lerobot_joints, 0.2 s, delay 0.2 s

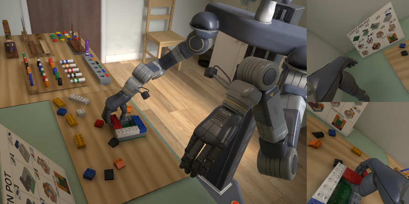R joints 71 43 -86 112 20 -82 46, 477 -270 56, 1 2 -100, 95 -30 1, 30, tips 15 23 124, 24 68 126, 7 68 125, -10 42 56, -22 42 51. L joints 20 66 -28 96 27 -116 22, 547 187 287, 0 0 -100, -100 0 0, 96, tips 15 12 123, 21 -106 124, 4 -106 125, -13 -107 122, -28 -104 102. Torso joints 514. Base. Camera 962 393 718, -61 -57 -55, -74 66 12
{"right_j1.pos": 71.4, "right_j2.pos": 43.5, "right_j3.pos": -85.9, "right_j4.pos": 111.7, "right_j5.pos": 19.6, "right_j6.pos": -81.5, "right_j7.pos": 46.4, "right_grip.pos": 31, "right_thumb_x.pos": 14.9, "right_thumb_y.pos": 22.9, "right_thumb_z.pos": 124.4, "right_index_x.pos": 23.8, "right_index_y.pos": 67.8, "right_index_z.pos": 125.9, "right_middle_x.pos": 6.5, "right_middle_y.pos": 68.0, "right_middle_z.pos": 125.3, "right_ring_x.pos": -9.9, "right_ring_y.pos": 41.9, "right_ring_z.pos": 56.2, "right_little_x.pos": -21.9, "right_little_y.pos": 41.8, "right_little_z.pos": 50.6, "left_j1.pos": 20.1, "left_j2.pos": 65.8, "left_j3.pos": -27.6, "left_j4.pos": 96.0, "left_j5.pos": 27.2, "left_j6.pos": -115.6, "left_j7.pos": 22.2, "left_grip.pos": 100, "left_thumb_x.pos": 15.0, "left_thumb_y.pos": 12.0, "left_thumb_z.pos": 123.1, "left_index_x.pos": 21.1, "left_index_y.pos": -105.7, "left_index_z.pos": 124.2, "left_middle_x.pos": 4.0, "left_middle_y.pos": -106.2, "left_middle_z.pos": 125.3, "left_ring_x.pos": -12.6, "left_ring_y.pos": -106.9, "left_ring_z.pos": 121.5, "left_little_x.pos": -28.2, "left_little_y.pos": -104.4, "left_little_z.pos": 102.2, "t1.pos": 513.7, "forward.pos": 0.0, "left.pos": 0.0, "turn_left.pos": 0.0}

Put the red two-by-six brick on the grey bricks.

{"right_j1.pos": 71.5, "right_j2.pos": 43.3, "right_j3.pos": -86.1, "right_j4.pos": 111.7, "right_j5.pos": 19.6, "right_j6.pos": -81.5, "right_j7.pos": 46.4, "right_grip.pos": 40, "right_thumb_x.pos": 14.9, "right_thumb_y.pos": 19.4, "right_thumb_z.pos": 124.4, "right_index_x.pos": 23.8, "right_index_y.pos": 74.0, "right_index_z.pos": 125.9, "right_middle_x.pos": 6.5, "right_middle_y.pos": 72.6, "right_middle_z.pos": 125.4, "right_ring_x.pos": -9.9, "right_ring_y.pos": 39.7, "right_ring_z.pos": 60.9, "right_little_x.pos": -21.4, "right_little_y.pos": 40.1, "right_little_z.pos": 55.2, "left_j1.pos": 20.1, "left_j2.pos": 65.9, "left_j3.pos": -27.5, "left_j4.pos": 96.1, "left_j5.pos": 27.2, "left_j6.pos": -115.6, "left_j7.pos": 22.2, "left_grip.pos": 100, "left_thumb_x.pos": 15.0, "left_thumb_y.pos": 12.0, "left_thumb_z.pos": 123.1, "left_index_x.pos": 21.1, "left_index_y.pos": -105.7, "left_index_z.pos": 124.2, "left_middle_x.pos": 4.0, "left_middle_y.pos": -106.2, "left_middle_z.pos": 125.3, "left_ring_x.pos": -12.6, "left_ring_y.pos": -106.9, "left_ring_z.pos": 121.5, "left_little_x.pos": -28.2, "left_little_y.pos": -104.4, "left_little_z.pos": 102.2, "t1.pos": 513.7, "forward.pos": 0.0, "left.pos": 0.0, "turn_left.pos": 0.0}
